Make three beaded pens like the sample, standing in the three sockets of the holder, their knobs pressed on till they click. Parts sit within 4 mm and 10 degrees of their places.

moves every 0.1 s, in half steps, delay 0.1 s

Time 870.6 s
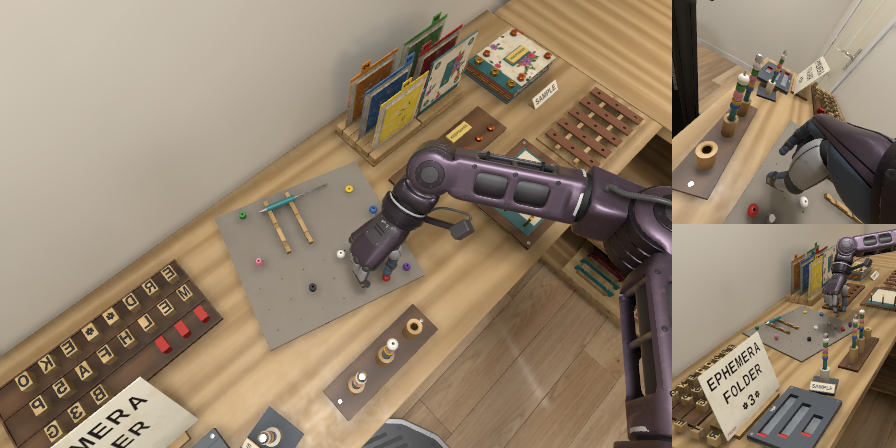C564 R520663309510598481412500452016t512520605i512559606m506537562r492534555l482533550e591609300

R507566548502516500500
R503550526502508500500
R500528508502504500500
hold
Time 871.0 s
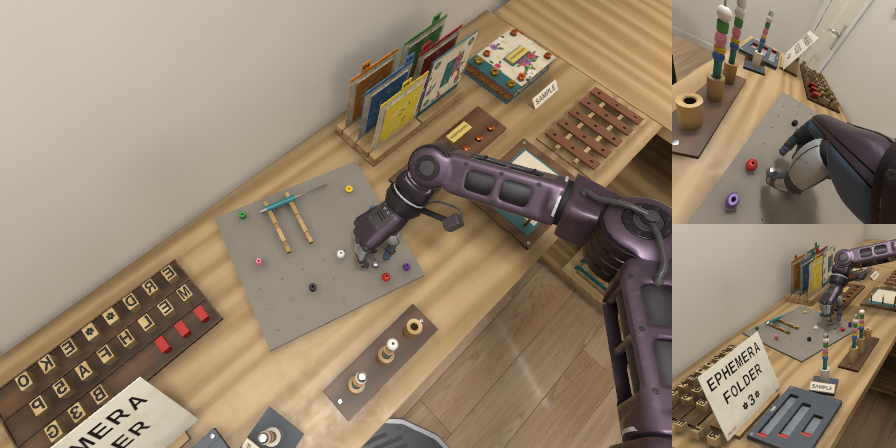C564 R521675318508598480408500461016t512520605i512559606m506537562r492534555l482533550e589616300

hold
R500498498
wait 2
R499512496
R499524496
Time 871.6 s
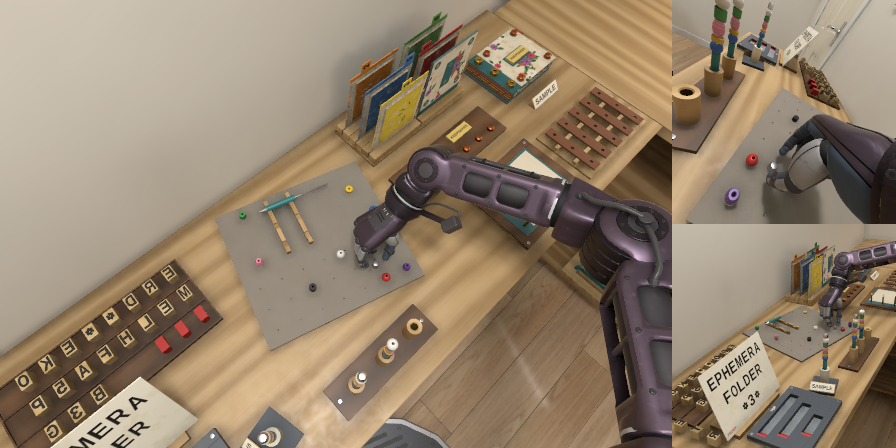C564 R521677318508598481408500462016t512520605i512559606m506537562r492534555l482533550e589616300

R499522496
hold
R500500498t500501499
hold
Ri500499499
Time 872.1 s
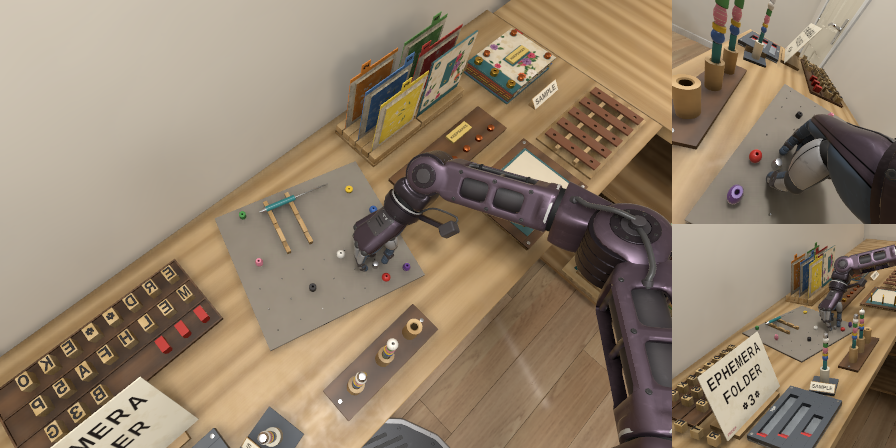C564 R521679318508598481408500462015t513521604i512559606m506537562r492534555l482533550e589618300

Rt500510500i501492499
Ri501493500
Rt500504500i500495500
Rt500505500i500495500
Rt500503499i500496499
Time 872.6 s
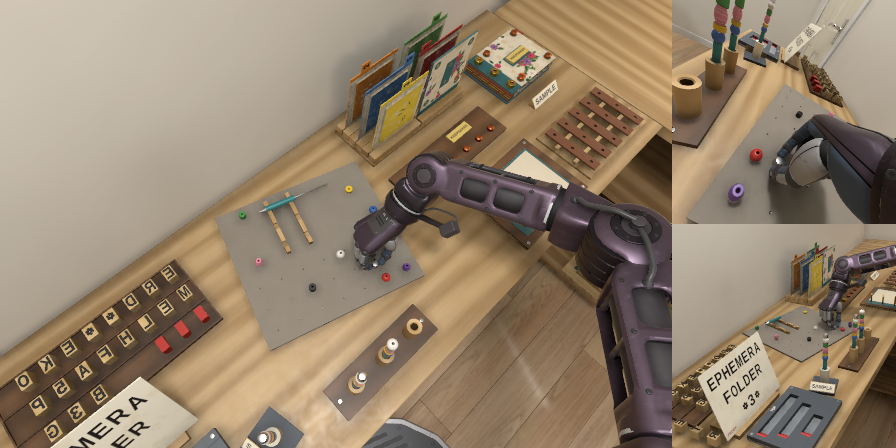C564 R521680318508598481408500462005t513527605i513552606m506537563r492534555l482533550e589618300

Rt500505499i501495499m500500498r500500498l500500498
R499488496t500506498i501495498m500500497
R499468494r500500498
R496442480500496500500m500500497r500500498l501500498
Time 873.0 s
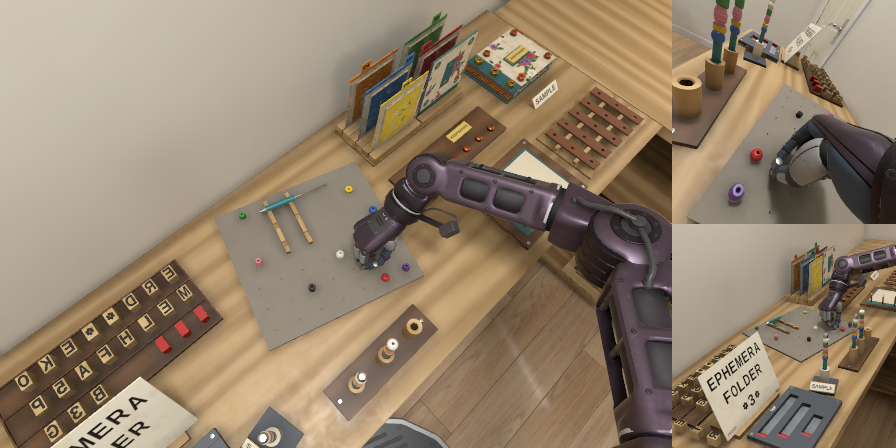C564 R521678318508598481408500462003t513529604i513550605m506537560r492534553l482533548e589617300

R494422458500490500500t501505499e522452500
R490410437500482500500
R487410421500476500500
R488414415500474500500
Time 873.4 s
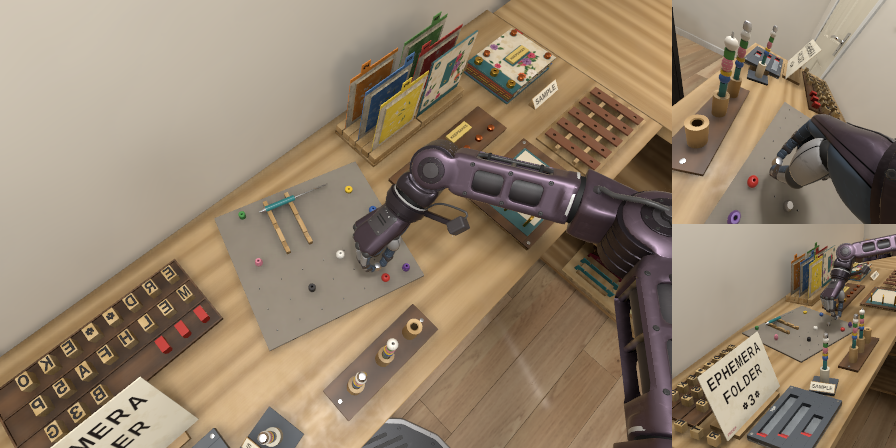C564 R520663309510598482411500454003t513529605i513550605m506537558r492534552l482533547e593607300

R489420412498472500500
R493426408498472500500e500462500
R498430405498474500500e502458498
R504448414498482500500e507470497
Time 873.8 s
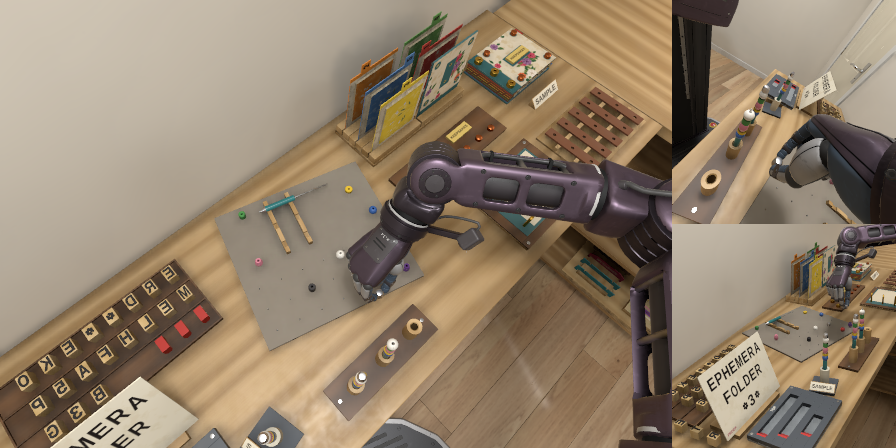C564 R519647291513598484422500438003t513529605i513550605m506537558r492534552l482533547e594599300

R511472431498488498500
R512488455
hold
R501500494
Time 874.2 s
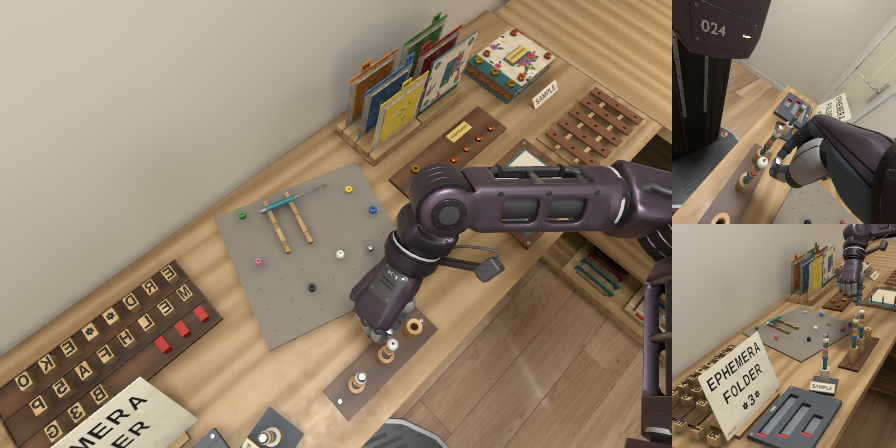C564 R521642279514598485427500432003t513529605i513550605m506537558r492534552l482533547e596597299

hold
hold
R504502491
R510504486
R508504488
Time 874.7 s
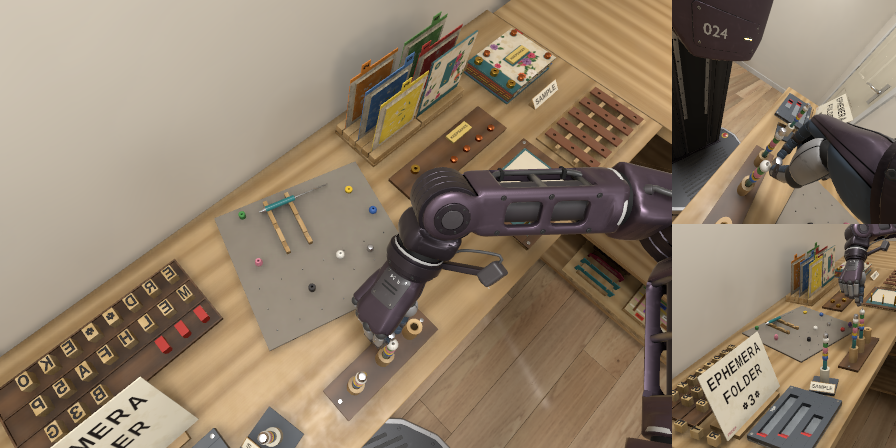C564 R522642278514598485427500432003t513529605i513550605m506537558r492534552l482533547e597598299

R503506495
R500510498
R498512498
R497508496
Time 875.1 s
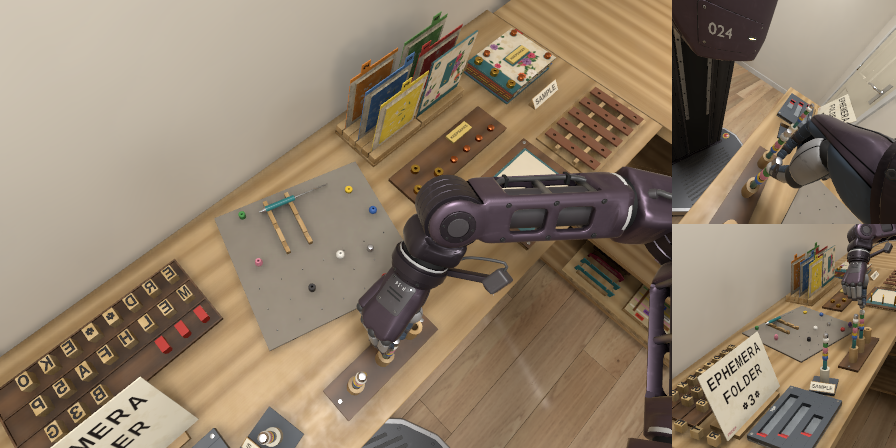C564 R523644278514598484427500432003t513529605i513550605m506537558r492534552l482533547e597599299

R497504496
hold
hold
Rt501507498m500500499r500501499l500501499
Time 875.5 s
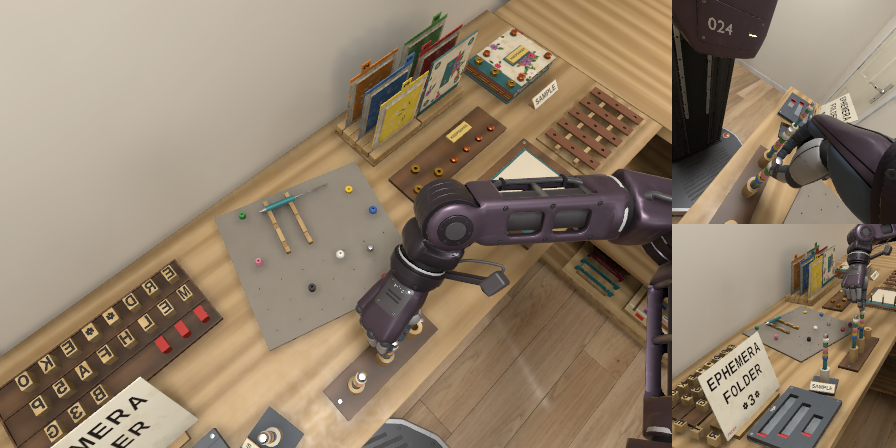C564 R522645277514598484427500432003t513529605i513550605m506537558r492534552l482533547e597599299

Rt501510497i501492498m500500498r500501498
R500502498t501511497i501491498m500500497l500500498
R500504498t501510497r500500498l500500498
R500506498m500500498r500500498
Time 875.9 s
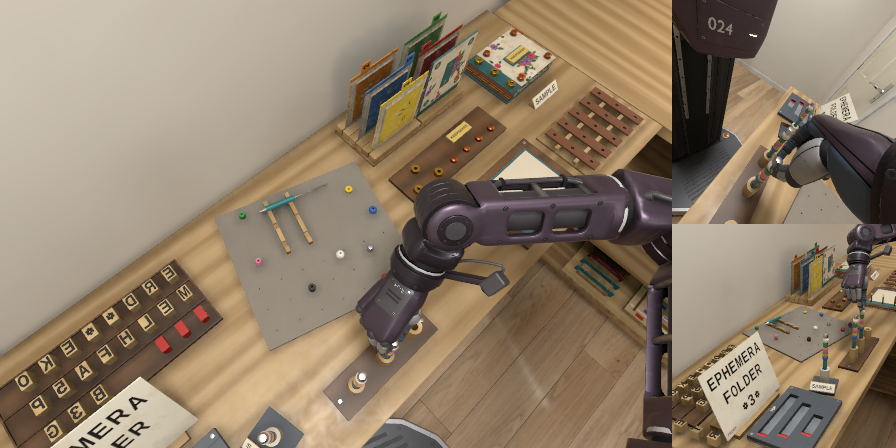C564 R522645277514598484427500432002t513530604i513551606m506537555r492535550l482534545e597599299

Rt501510496i502489496m500500498l500501498
R498506498t501512495i502487495r500501498
Rt501514495i502485495m500501498
Rt502517494i503484494
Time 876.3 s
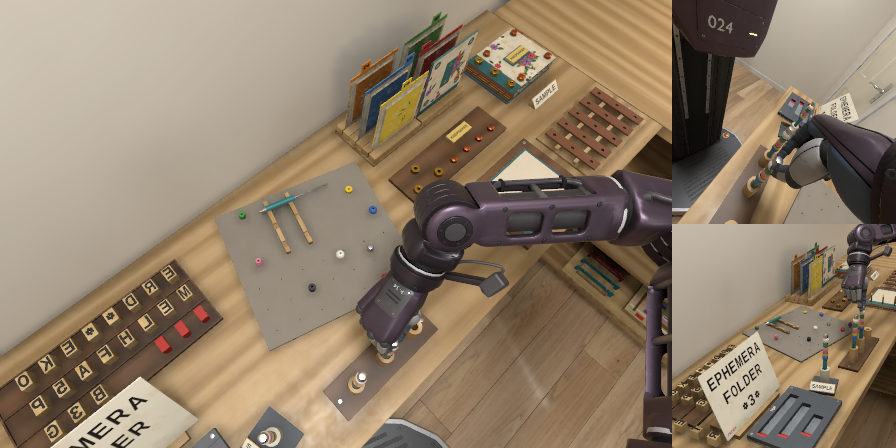C564 R522645277514598484426500432002t513530604i513550605m506537553r492536547l482535543e597600299

Rt502519493i503483493
Rt502520492i504481491
hold
R500502498t501510497i502490497
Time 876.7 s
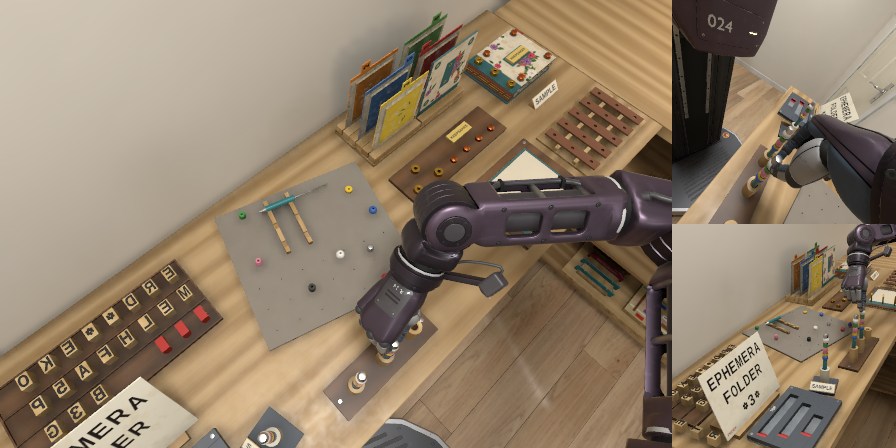C564 R522646278514598484426500432001t513530604i513549605m506538553r492536547l482535543e597600299

Rt501500500i500501501
Rt500498500i499503500
Rt500496500i499504500
Rt500492500i500507499m500500502r500500501l500500501
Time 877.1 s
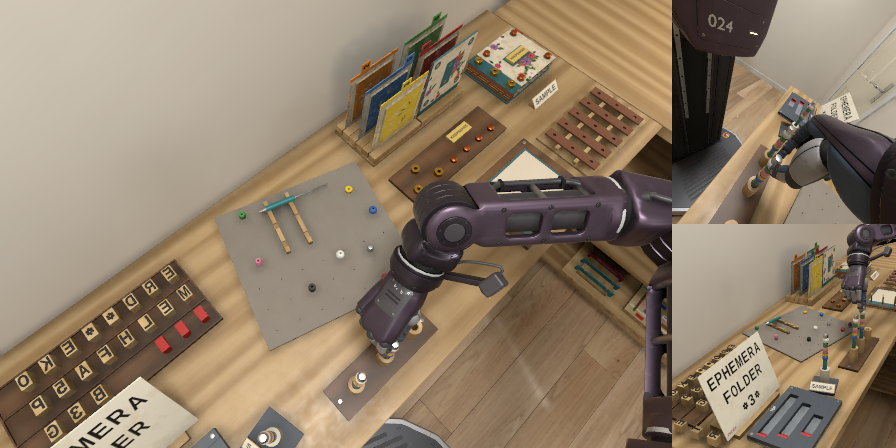C564 R522646278514598484427500432005t513528604i513552605m506538553r492536547l482535543e597600299

Rt500493500m500497504r500499504l501498502
Ri500504500m500499504r500499503l500498504
Rm499499506r500499505l500499503
Rm499500505l500500502
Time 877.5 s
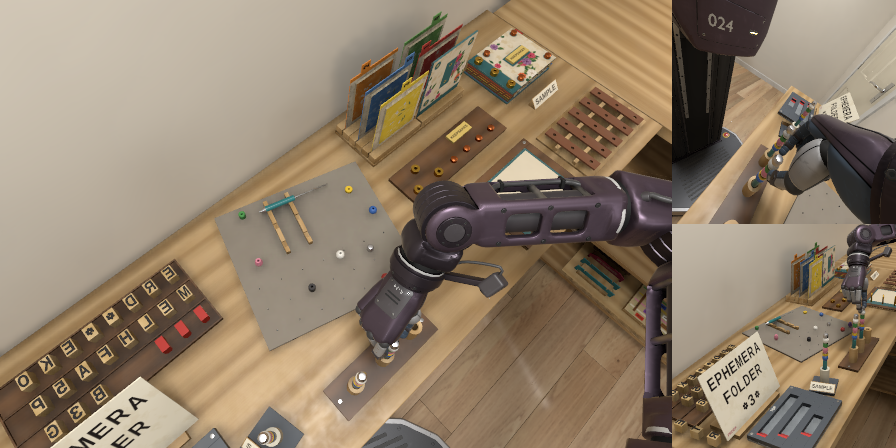C564 R522646278514598484427500432014t513521604i513558605m506536557r492535551l482533546e597600299

R500498498m500500502r500499504l500500501
R493492507m500500502r500500502l500500501
R480486522500502500500m500500502r500500502l500500501
R463490544498512500500l500500501
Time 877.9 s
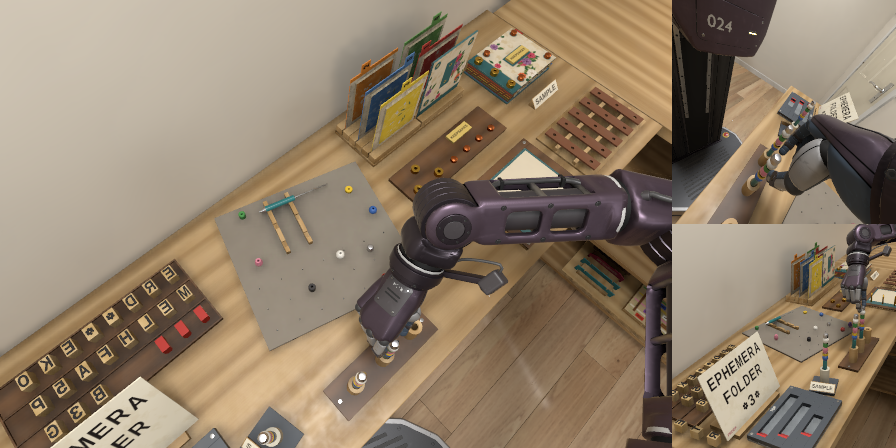C564 R521644280514598484426500433014t513521604i513558605m505536561r492534555l482533548e596599299

R453504566494526501500l501500502e473500507
R452516578490540502500m500501501
R452520580488550502500
R455522576488554502500l500500501
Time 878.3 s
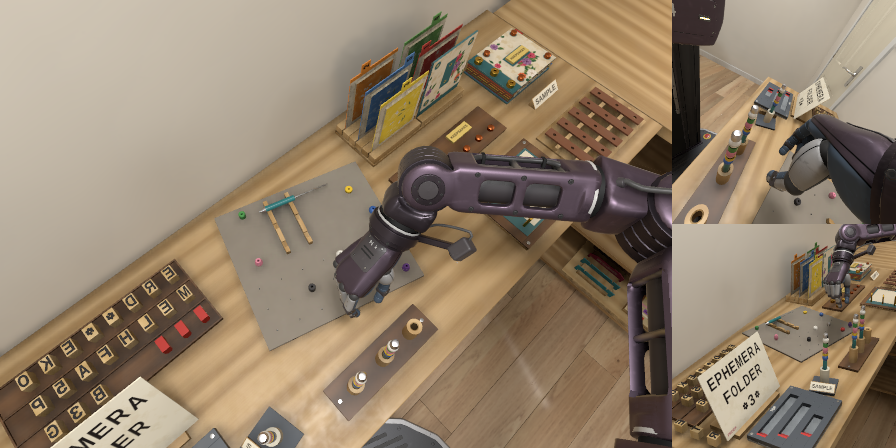C564 R512647294508596475412495453014t513521604i513558605m505536562r492534556l483533549e591601301

R459526571488558502500
R460526569488560502500
R462526566486560503500e492514501
R462526566487562505500e492506501
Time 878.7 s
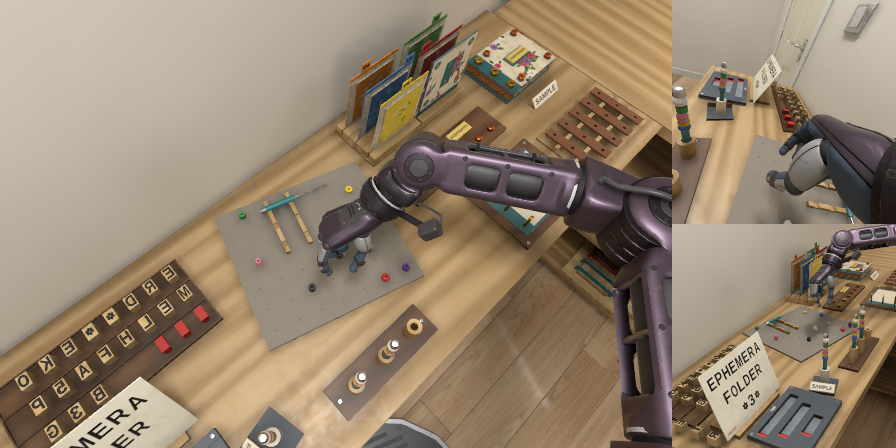C564 R503652308495594465401492492014t513521604i513558605m505537562r492534556l482533550e588605301

R463528564487564505500
R465528564486562503500
R465528562486562503500
R463528562486562503500
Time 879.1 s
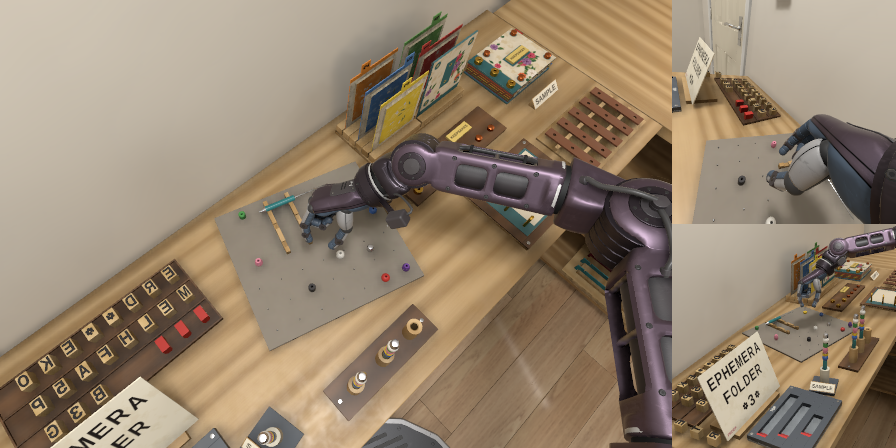C564 R495657322477589461407491535014t513521604i513558605m505537562r492534556l482533550e585607302

R461530562486562503500
R461532564487560505500e454490507
R460536567487560505500e446488504
R460540569488556502500
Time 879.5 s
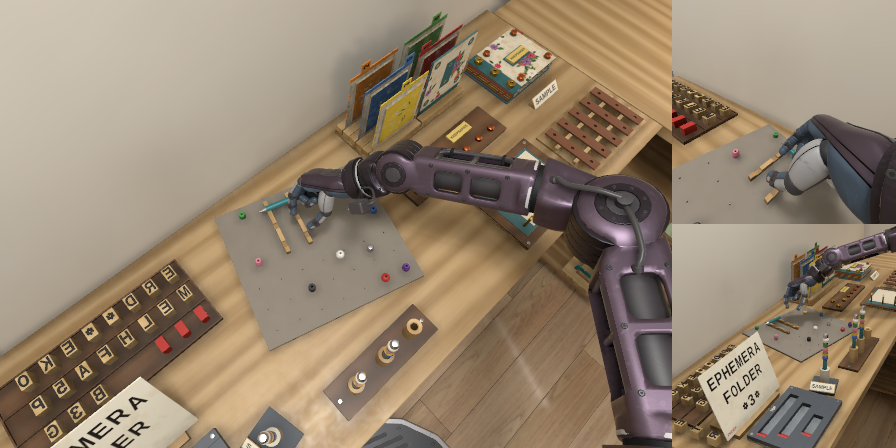C564 R487664335460585466429495570014t513521604i513558605m505537562r492534556l482533550e576606303

R460544567488552502500
R464546558490542502500
R473544540494528501500
R484534521498516500500
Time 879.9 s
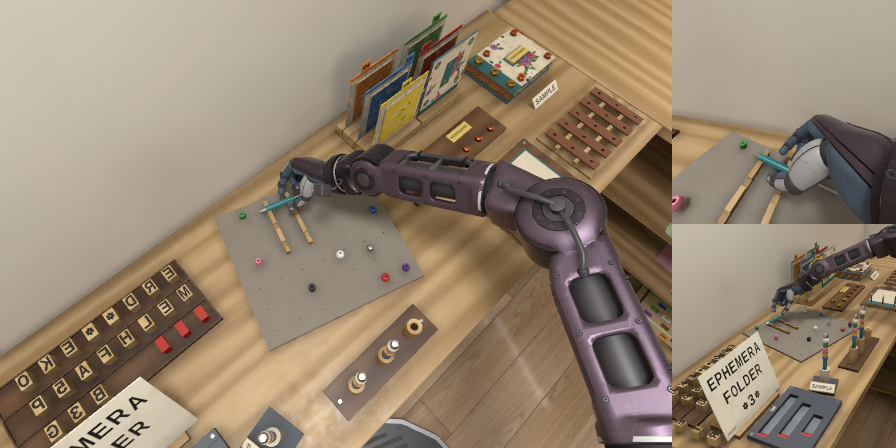C564 R480673347450582472452500587014t513521604i513558605m505537562r492534556l482533550e563611303

hold
hold
hold
hold
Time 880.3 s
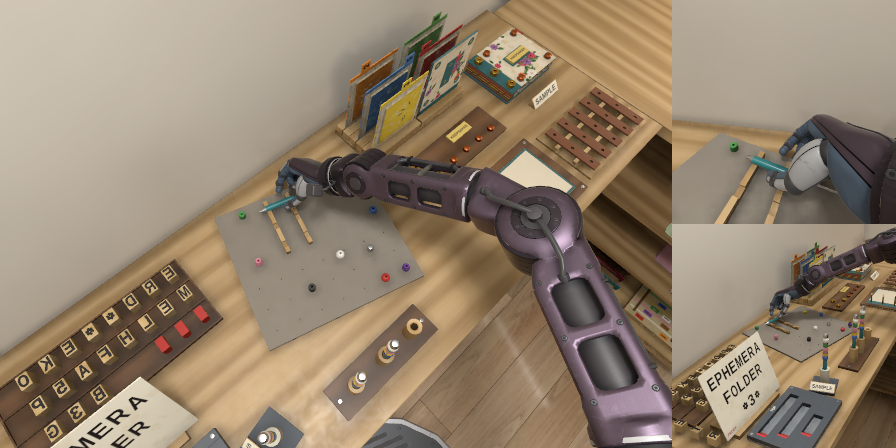C564 R480675349449582474454500589014t513521604i513558605m505537562r492534556l482533550e561612302

R500516498500502500500
R502530498
R502526498
hold
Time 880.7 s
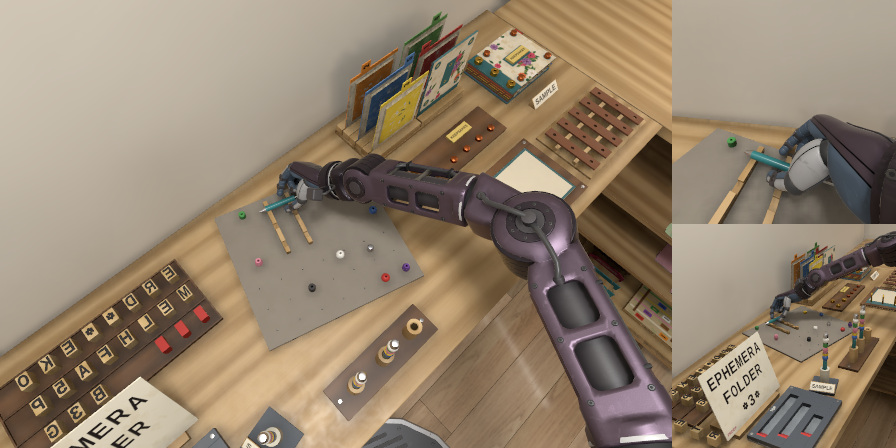C564 R480679349449582474455501589014t514521604i513558605m505537562r492534556l482533550e561616302

Rt499500500
hold
hold
Rt499510500i501490500
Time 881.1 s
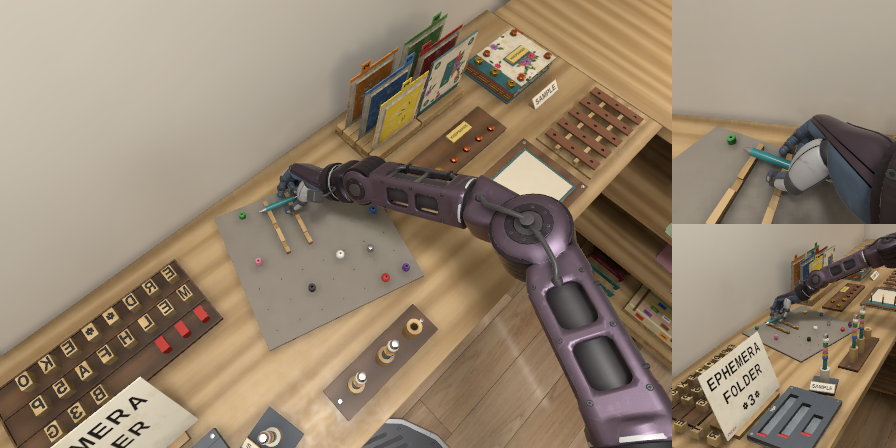C564 R480679349449582474455500589014t514521604i513558605m505537562r492534556l482533550e561616302

Rt499503499i500496499m500500499r500500499l500500499
Rt500506499i501493498m500500497r500500497l500500498
Rt499505499i500495499
Rt499506499i500495499m500500497l500500498
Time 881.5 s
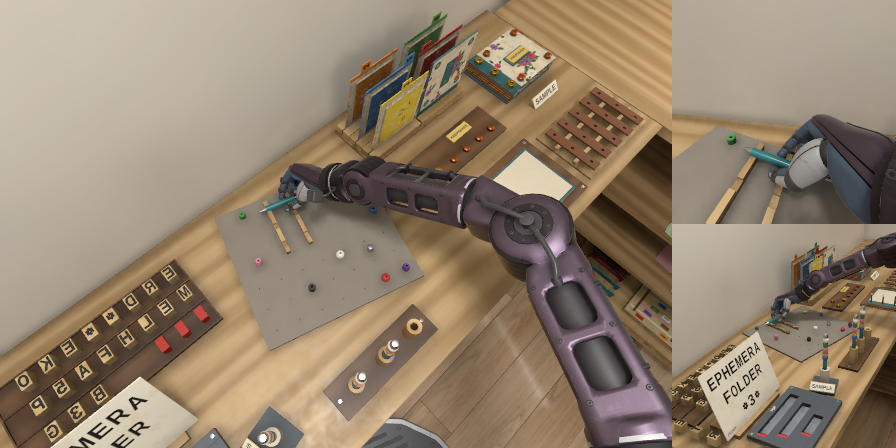C564 R480679349449582474455500589004t514527604i514550604m505537560r492534553l482533548e561616302

Rm500500497r500500498l500500498
Rt499502500i500499500
Ri500499500r499501498l500501499
R501486496i500498500
R503464493t500503499
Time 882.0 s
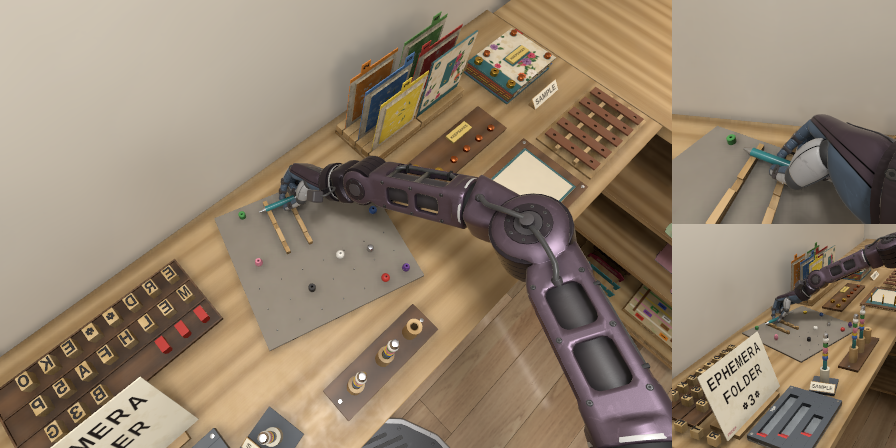C564 R480679349449582474455500589003t513529604i513550605m505537557r492535551l482533546e561615302

R515446481508494500500i501496499
R533442459521482502500
R546450442533470504500
R551460437542462504500i500497499
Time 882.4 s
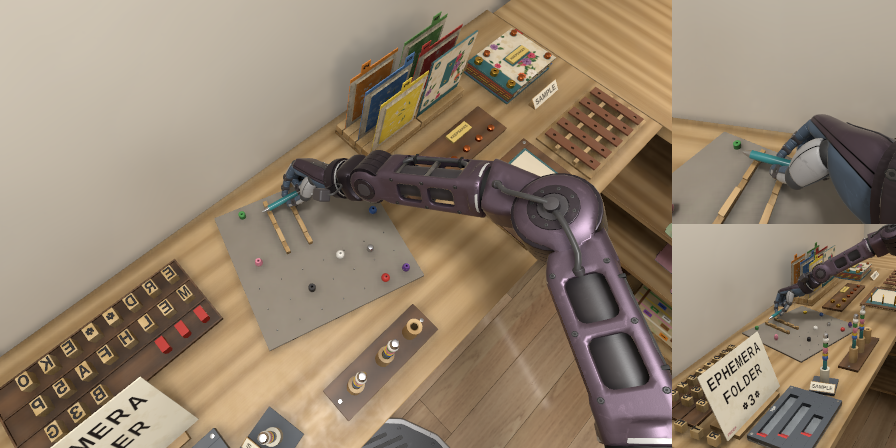C564 R484669344450584478449492585002t513529604i514549605m505537557r491535551l482534546e569599303

R549470438545456504500e570462495
R545476438547454503500e590496493
R544478441547452503500t501504499e606532490
R542480445549452503500i501496499l501500499e601544487
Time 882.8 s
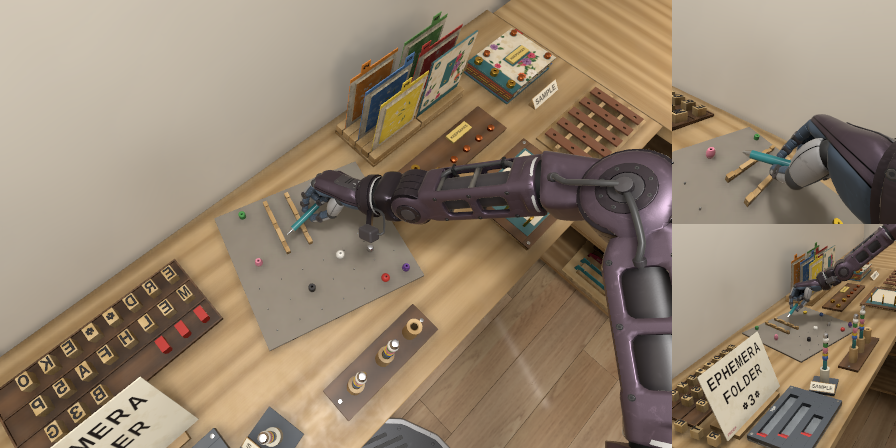C564 R495664333452587491427467560002t513529604i513549605m505537557r491535551l482534546e584595302

R543480449554452504500t501505499m500500499r500500499
R541482445554450506500e558496483
R540486444552448504500e548486483
R541488445552450504500e547490481
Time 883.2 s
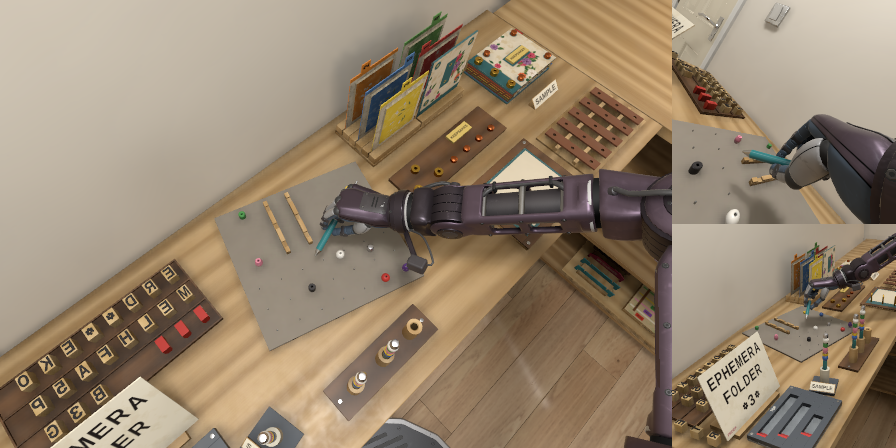C564 R503660323450586507415450517001t514529604i514549605m505537556r491535550l482534545e598597298

R541488449552452504500e543494482
R541488449552450504500e547494479
R543488449551450502500e547498477
R544490451551450502500e546502475
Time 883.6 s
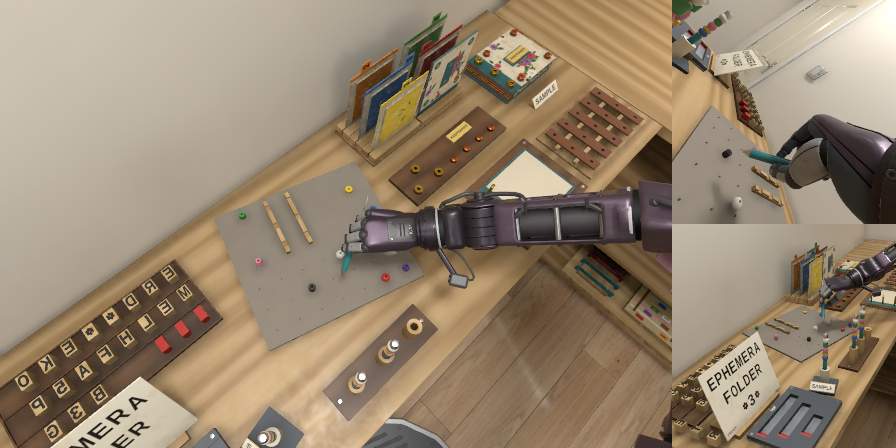C564 R512657314443580520419450470001t514529604i514549605m505537556r491535550l482534545e608597294

R544490451552452504500e548504473
R546490451552452504500e547506471
R545492449549452503500e549506468
R549492448549454503500e554512461
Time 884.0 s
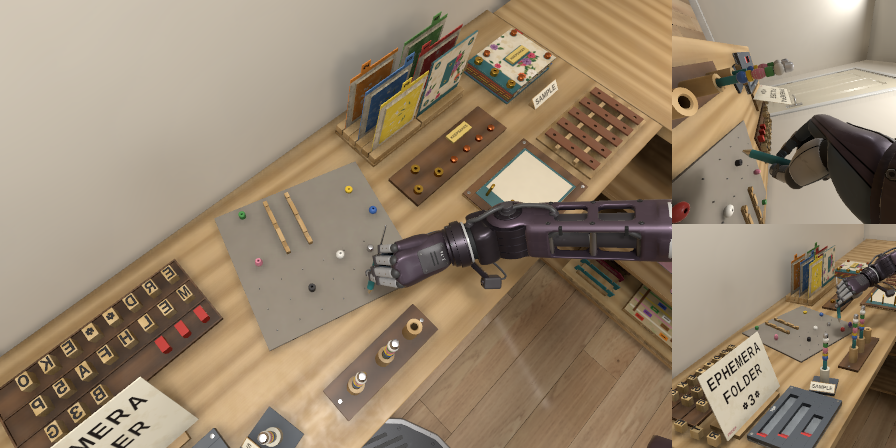C564 R521655304433570526437466430001t514529604i514549605m505537556r491535550l482534545e617598288

R553492445547456503500e553516457
R554494443545458504500e556520451
R549500446537464503500e548522454
R538508456525476501500e538524462
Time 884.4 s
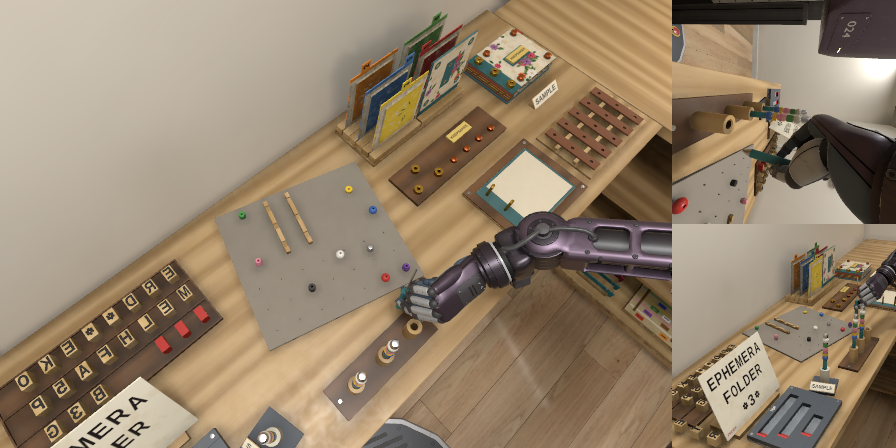C564 R531653292424559526463492408001t514529604i514549605m505537556r491535550l482534545e628602278

R523510473514486499500
R510506488t500503499i500496499
hold
hold
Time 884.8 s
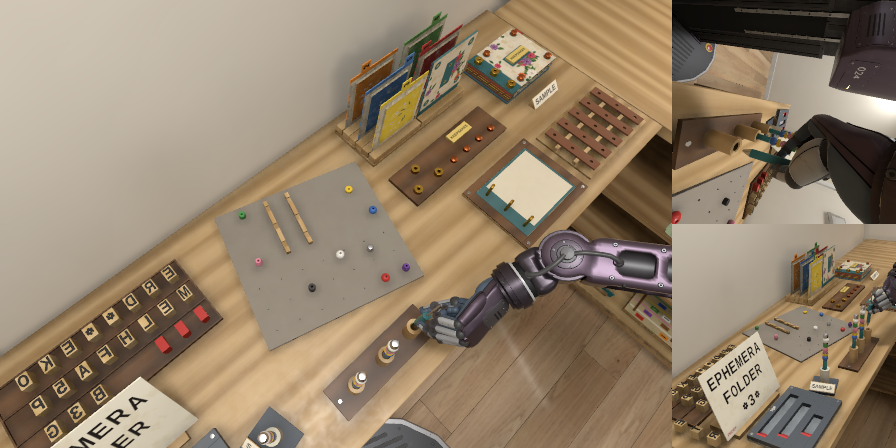C564 R536654288421557524471500404002t514529604i513549605m505537556r491535550l482534545e631603275

Rm500500501r500500501
hold
hold
R498500500
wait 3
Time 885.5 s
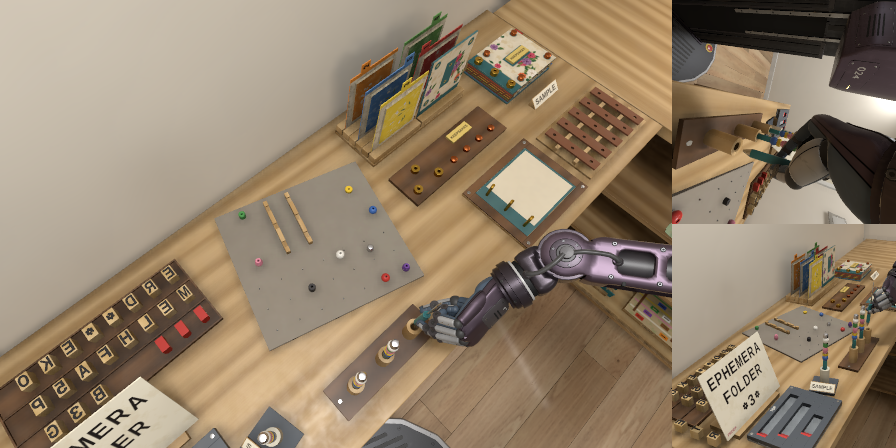C564 R536654288422557524471500404002t514529604i513549605m505537557r491535551l482534545e631603275

R498504500496500499500
R498508500491500498500
R498514500
R498520498
R498526498
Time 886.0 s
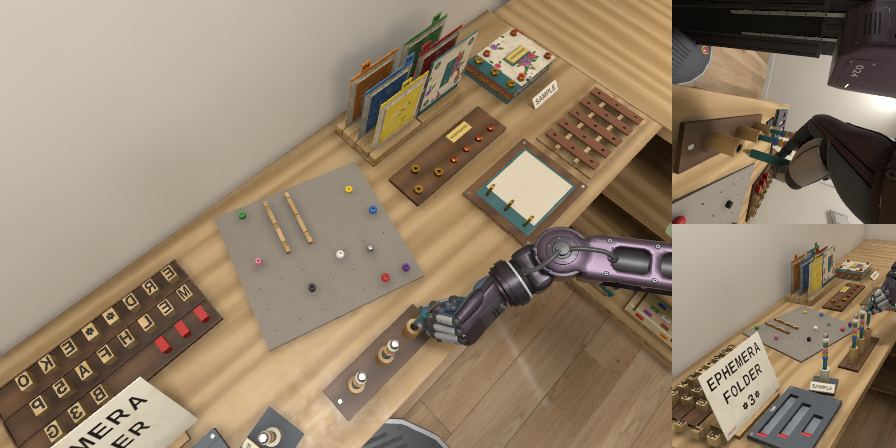C564 R536657288422559522471497404002t514529604i513549605m505537557r491535551l482534545e630604277

R498530498
R500534498
R500536498
R500532500
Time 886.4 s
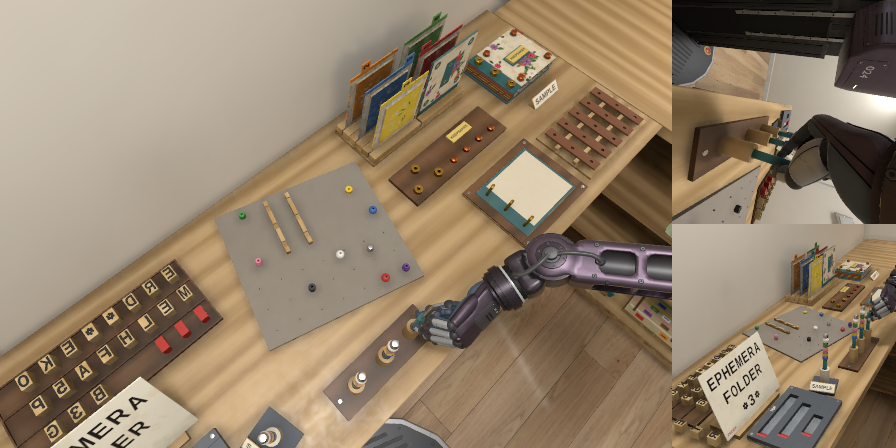C564 R535663288422559522471496404002t514529604i513549605m505537557r491535551l482534545e628606278

R498526498
R498516498
R498508498
R498502500
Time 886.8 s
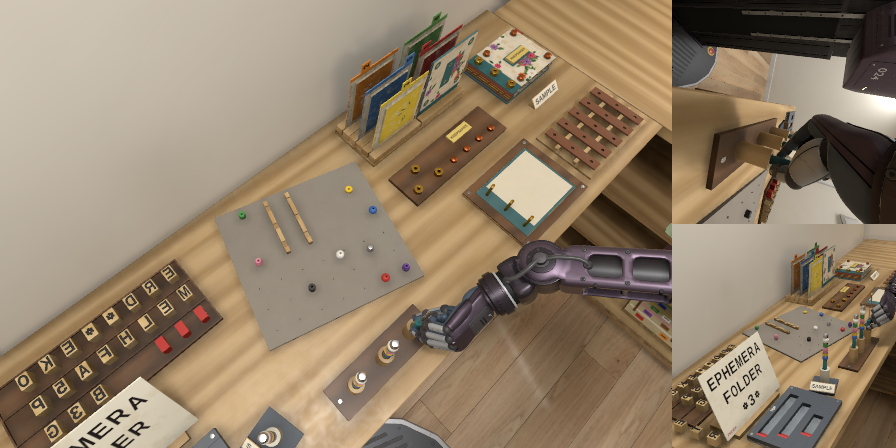C564 R535668288422559522471496404002t514529604i513549605m505537557r491535551l482534545e627608279

hold
hold
hold
Rt500501500i500498500
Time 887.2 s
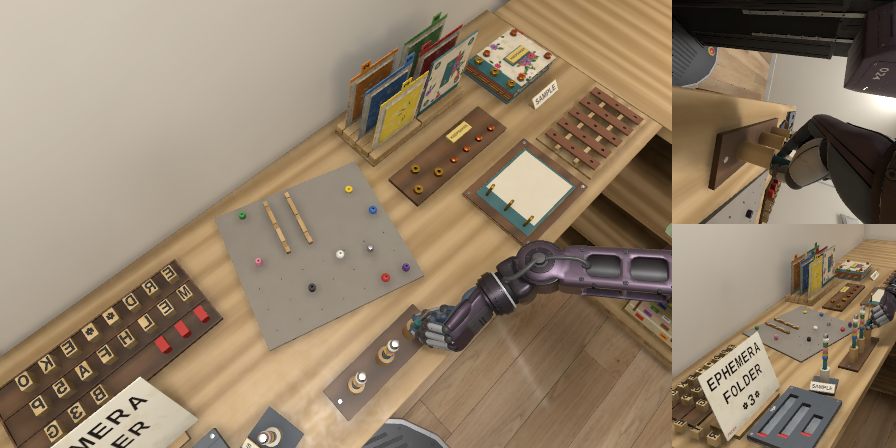C564 R535668288422559522471497404002t514529604i513549605m505537557r491535551l482534545e627608280

Rt500499500i500499500
Rt500498500i500502500
Rt500496500i500504500
Rt500492500i500510500m500500501r500500501l500500501
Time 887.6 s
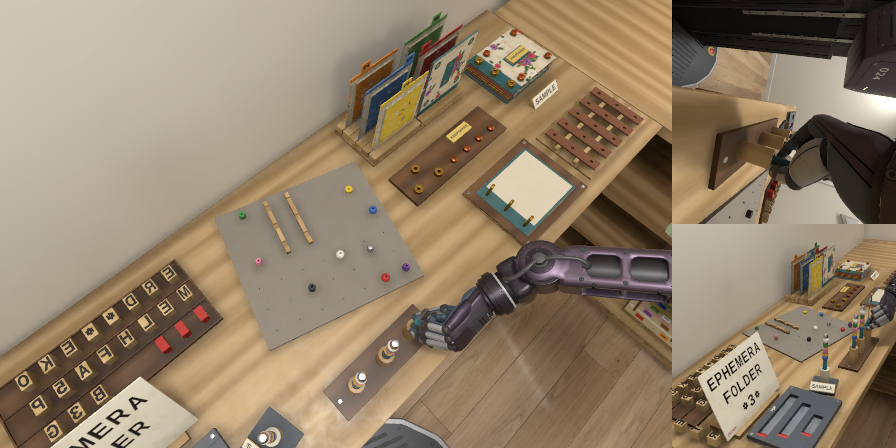C564 R535668288422559522471497404005t513527604i513551605m505537557r491535551l482534545e627608280

Rm500500502r500500502
Rt499495500l500500501
Rm500500502r500500502l500500501
Rm500500503l500500501
Rt500499500r500500502l500500501
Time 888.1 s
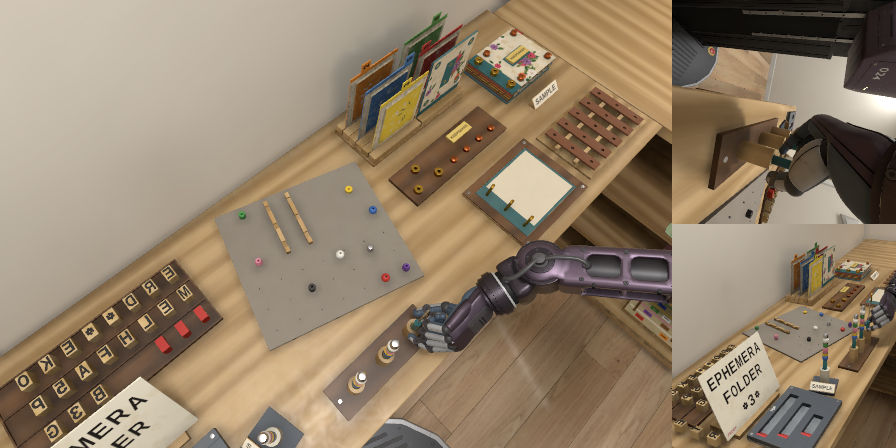C564 R535668288422559522471497404016t513520604i513560605m505537560r492535553l482534547e627608280

Rm500500502l500500501
R500498498l500500501
R506486497r500499501l500500501
R513468493
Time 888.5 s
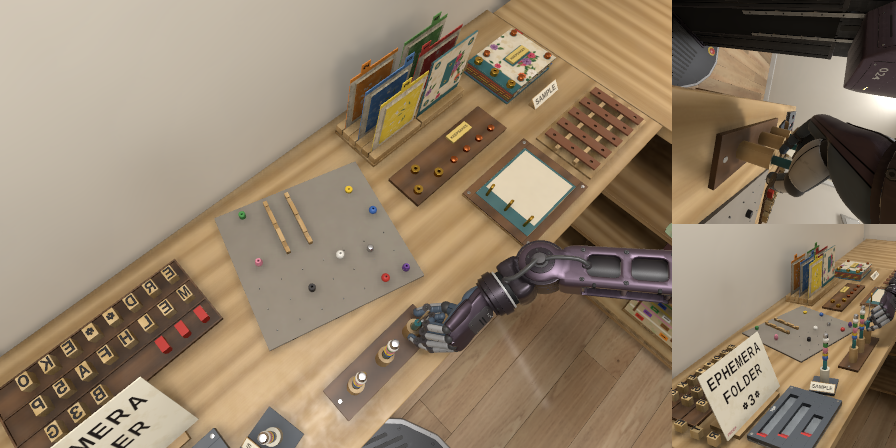C564 R536667288422559522471497404017t513519604i513560605m505537562r492534555l482534548e628608279

R523442492
R527412491498502498500l500500501
R523392492493508495500
R511388494484520491500l501499501
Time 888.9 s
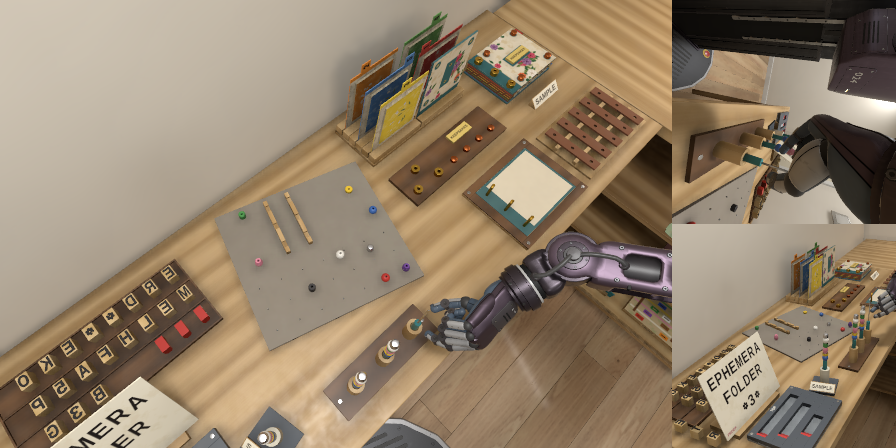C564 R541651287423560523468495405017t513519604i513560605m505537562r492534555l481534549e635604270

R496402511475530486500
R482422536470536483500
R473446560468540482500
R468466575466542482500e465464543
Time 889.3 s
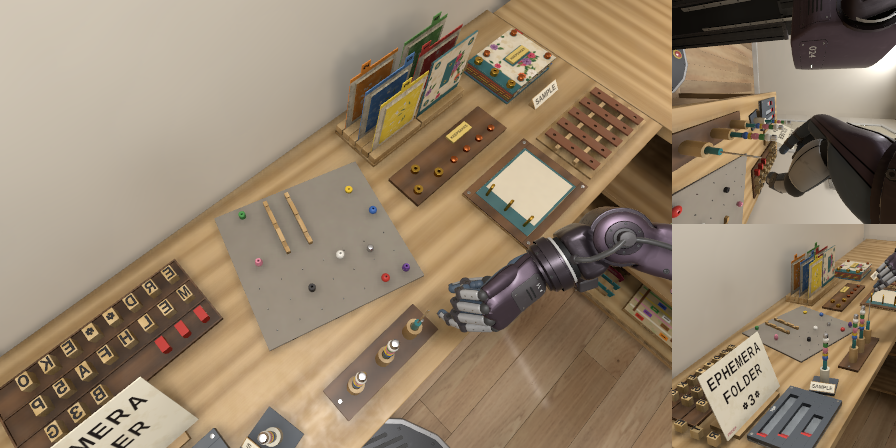C564 R539635293437573527446483417017t513519604i513560605m505537562r492534555l482533550e635600270

R466480580464544480500
R468488579464546480500
R468494577466546480500
R468496579466546480500
